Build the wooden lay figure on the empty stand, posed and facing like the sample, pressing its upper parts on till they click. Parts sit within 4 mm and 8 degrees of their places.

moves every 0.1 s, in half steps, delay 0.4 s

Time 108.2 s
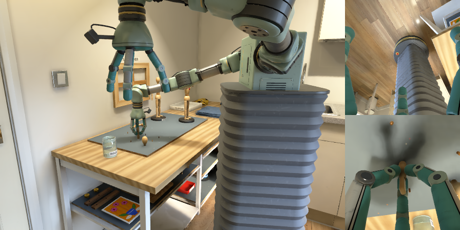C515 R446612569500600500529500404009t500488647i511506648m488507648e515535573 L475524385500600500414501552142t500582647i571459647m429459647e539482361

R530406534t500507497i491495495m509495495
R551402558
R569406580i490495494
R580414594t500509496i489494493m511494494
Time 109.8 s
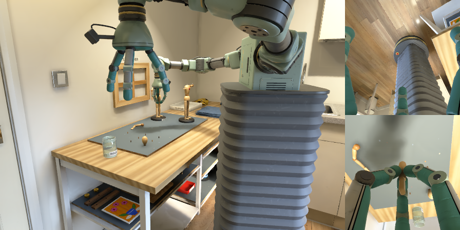C515 R479569612499600500527500404007t500489646i509505646m489506646e549514623 L475524385500600499414501552142t500582647i571459647m429459647e539482361

R585420603
R585422603
R584422601500502500500
R584422601
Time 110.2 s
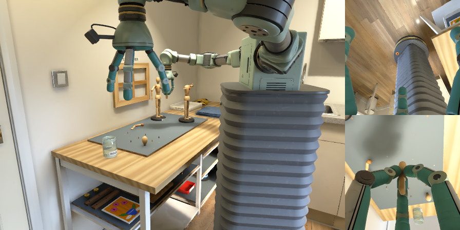C515 R489559626499600500527500404007t500489646i509505646m489506646e559508629 L475524385500600499414501552142t500582647i571459647m429459647e539482361

R584422601
R585424603
R586428604
R590440607
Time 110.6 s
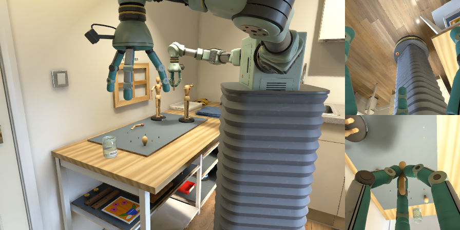C515 R503546644499600500527500404007t500489646i509505646m489506646e572501634 L475524385500600499414501552142t500582647i571459647m429459647e539482361

R592454610
R595470615500502500500e521470499
R595484615
R593502612
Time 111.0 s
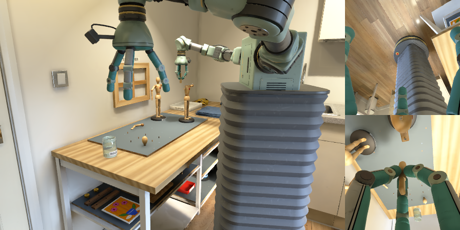C515 R515535660499600500526500404007t500489646i509505646m489506646e579496635 L475524385500600499414501552142t500582647i571459647m429459647e539482361

R586518600
R565534573
R541542545
R520534521
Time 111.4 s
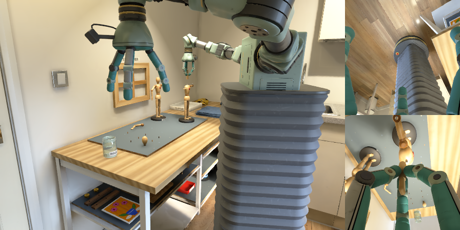C515 R529532678499600499525499403007t500489646i509505646m489506646e582492635 L475523385500600499414501552142t500582647i571459647m429459647e539482361

hold
R504506500
hold
hold
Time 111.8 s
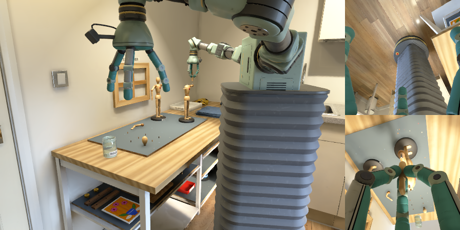C515 R537538688499600499525499403007t500489646i509505646m489506646e582493635 L475523386500600499414501552142t500582647i571459647m429459647e539482361

hold
hold
hold
hold
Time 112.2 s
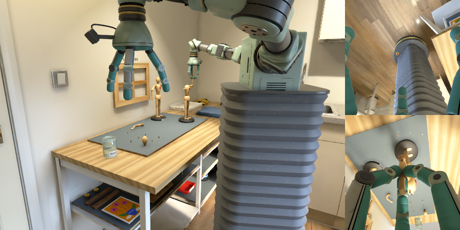C515 R537539688499600500525500403007t500489646i509505646m489506646e582494636 L475524385500600499414501552142t500582647i571459647m429459647e539482361

R501496495t500510495i488492493
hold
R501496495
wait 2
R501498497502504499500
R501500497502508499500
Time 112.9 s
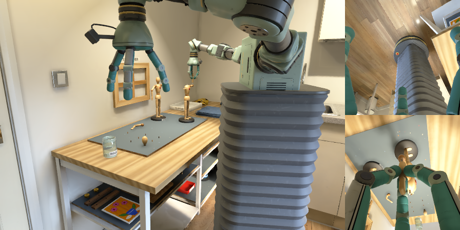C515 R537539688499600500525500403007t500489646i510505646m489506646e582494636 L475523385500600499414501552142t500582647i571459647m429459647e539482361

R502500499502510499500
R502502499502510499500
R502506499
R501510497
R501514497500502500500
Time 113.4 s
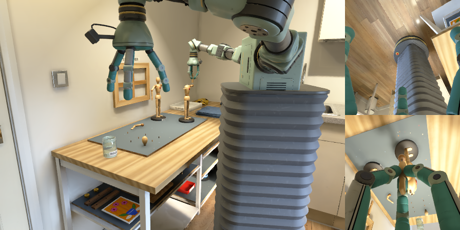C515 R537540688500600500523500403007t500489646i510505646m489506646e582494636 L475523385500600499414501552142t500582647i571459647m429459647e539482361

R502514496
R503510498
hold
hold
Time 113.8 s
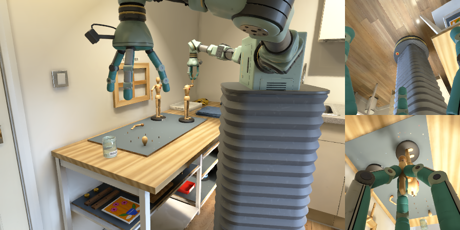C515 R536541688500600501520501402007t500489646i510505646m489506646e583495636 L475523385500600499414501552142t500582647i571459647m429459647e539482361

R502498496
hold
hold
R501502497t500514493i483490489m516490490
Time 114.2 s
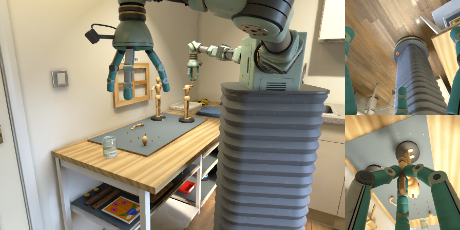C515 R536543688500600501520500402007t500489646i510505646m489506646e583496636 L475523385500600499414501552142t500582647i571459647m429459647e539482361

R502508499t500524484i471484476m528483477
R503514498t500532475i462478461m537478462
R503518498t500532475m537478462
R503522498
R502524499
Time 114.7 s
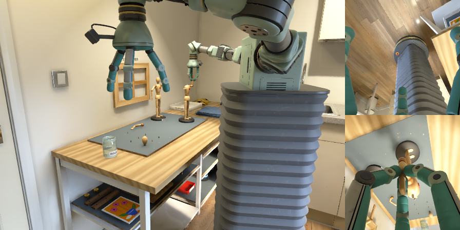C515 R536543688500600501519501402006t500489646i509505646m489506646e583496636 L475523385500600499414501552142t500582647i571459647m429459647e539482361

R501524497t500531476i462479461m537479463
R501522497
R502512499
R502504499
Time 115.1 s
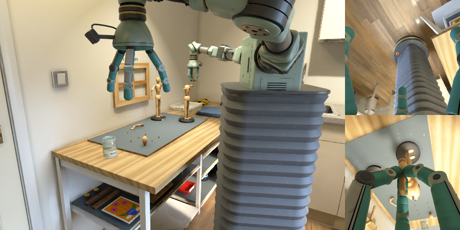C515 R537544688500600501520501402005t500490645i509505645m490506645e583496636 L475524385500600500414501552142t500582647i571459647m429459647e539482361

R502494499
R502488499
R501488497
R502488496
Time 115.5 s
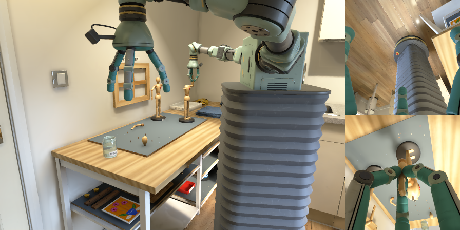C515 R537545688499600501519502402005t500490645i509504645m490505645e583497636 L475524385500600500414501552142t500582647i571459647m429459647e539482362

hold
hold
hold
R502492496t500525484i469483473m530482474
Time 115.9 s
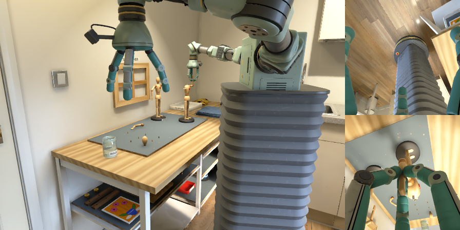C515 R536544688500600500519500402005t500490645i509504645m490506645e583496636 L475524386501600499414501552142t500582647i571459647m429459647e539482361

Rt500509495i488493493m512493493
Rt500499500i501500500m499500500
R502490496t500498500i501501500m499501500
R502474496t500497499i502501499m498501499
R502452496t500497499i503502499m497502499
R499418491t500487500i512507500m489506500
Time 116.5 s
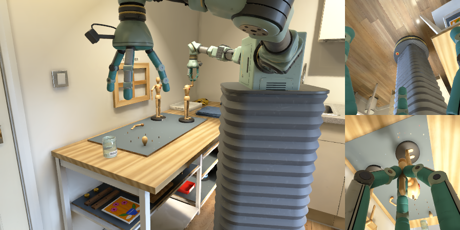C515 R536544688500600500520500402007t500489645i509505646m489506646e583496636 L475523386500600499414501552142t500582647i571459647m429459647e539482361

R498394480t500478501i519511501m482511501e479442492
R491400450t500482501i516510501m485509501e505456497
R483422417t500490501e535472500
R477452385e551494507
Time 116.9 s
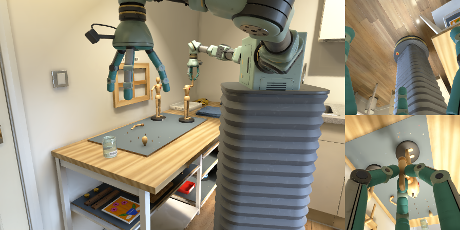C515 R536541688500600500519500402013t500485645i512506645m487507645e583495636 L475523385500600499414501552142t500582647i571459647m429459647e539482361

R472470365i502501500e548506506
R468480354e534510505
R465484348
R465484348
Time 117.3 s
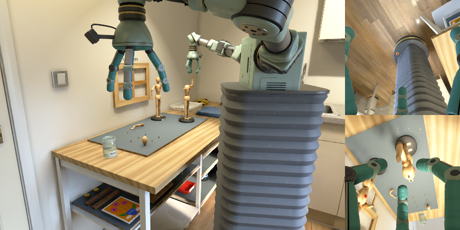C515 R534526681500600501519501402053t500465646i530517646m470517646e586489635 L475524385501600499414501552142t500582647i571459647m429459647e539483361

R467484352
R473486369
R479488396
R488490430
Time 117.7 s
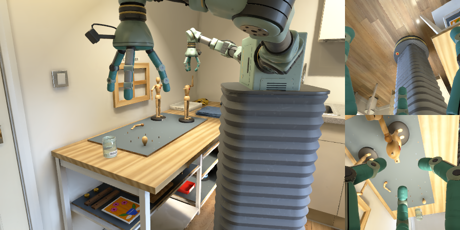C515 R530523662500600501519501402055t500464646i531518646m470518646e590490636 L475523385500600499414501552142t500582647i571459647m429459647e539482361

R495494461
R499496482
hold
hold
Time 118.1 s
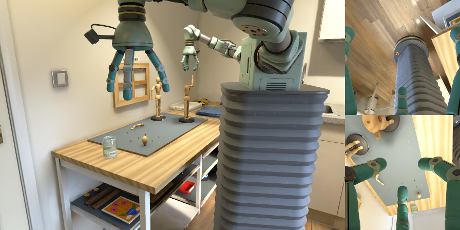C515 R525521642500600501519501402055t500464646i531518646m470518646e590490636 L475524385501600499414501552142t500582647i571459647m429459647e539482361

hold
B500500502
B500497509
B499493522
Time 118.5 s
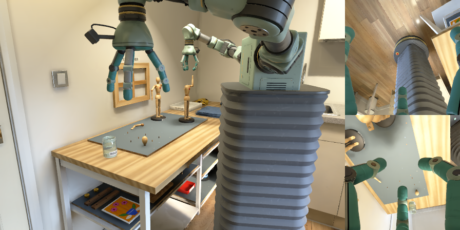C515 R524521637500600501519501402055t500464646i531518646m470518646e589490636 L475524385500600499414501552142t500582647i571459647m429459647e539482361

B498489537
B498485551
B498481561
B498479569
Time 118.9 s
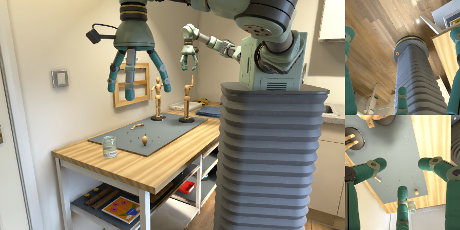C515 R520521636500600501522501402055t500464646i531518646m470518646e585490637 L478524383501600500413501549142t500582647i571459647m429459647e543482361

B498477575
B498477578
B498477577
B498478573
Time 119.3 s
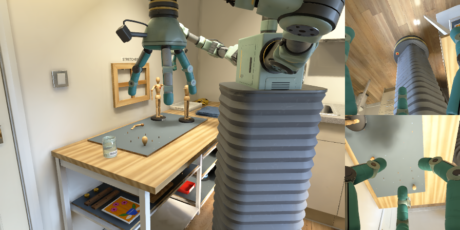C515 R502521629500600501536501407055t500464646i531518646m470518646e570490639 L496524373501600500407501537142t500582647i571459647m429459647e559482360

B498480566
B498483557
B498486546
B499490533
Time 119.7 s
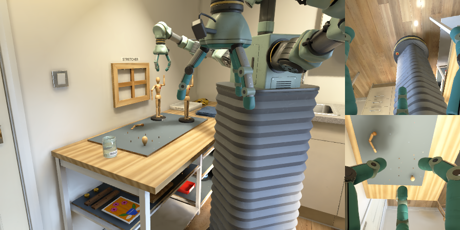C515 R475521614500600500555500417055t500464646i531518646m470518646e539490638 L526523362501600500401501515142t500582647i571459647m429459647e590482363

B499495518
hold
hold
hold
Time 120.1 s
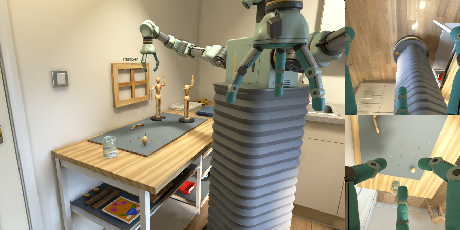C515 R458521599500600501568500427055t500464646i531518646m470518646e514490632 L549523359501600500400501499142t500582647i571459647m429459647e616482372

hold
hold
hold
R498512508500486500500
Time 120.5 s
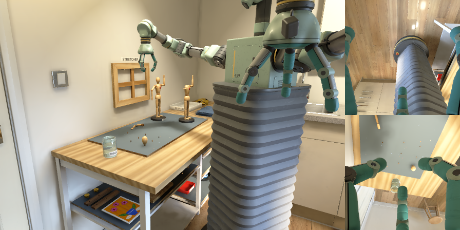C515 R457521597500600501569501428055t500464646i531518646m470518646e513490631 L551524358501600500400501498142t500582647i571459647m429459647e618482373

R494528513500470500500
R488552523500446500500
R485574533500426500500
R480590540500408500500
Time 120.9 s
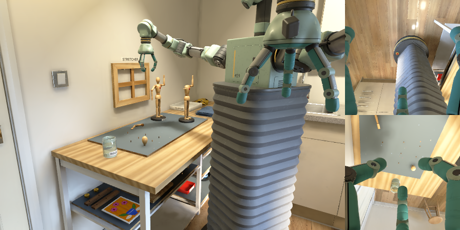C515 R457521598500600501570501428055t500464646i531518646m470518646e513490631 L551523359501600500400501498142t500582647i571459647m429459647e618482372

R477598544500400500500
R476602545500396500500
R474604546500394500500
R476604545498392501500
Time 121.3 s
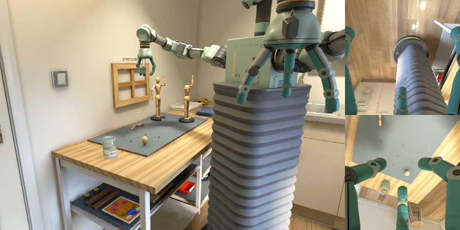C515 R455529601500600501586500449055t500464646i531518646m470518646e514492632 L551524358501600500400501498142t500582647i571459647m429459647e618482373

R476604545498392501500
R476604545498394501500
R474604546500394500500
R474604546500394500500
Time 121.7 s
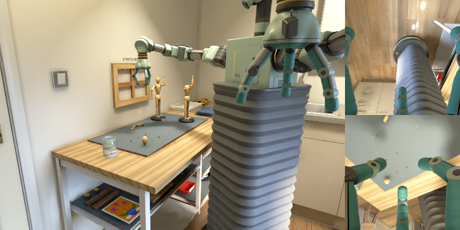C515 R450547608501600501600499509055t500464646i531518646m470518646e515498634 L551523359501600500400501498142t500582647i571459647m429459647e618482373

R474604546501392502500
R476604545499392503500e469510476
R476604545499392503500e464512471
R476604545498392501500e455516464
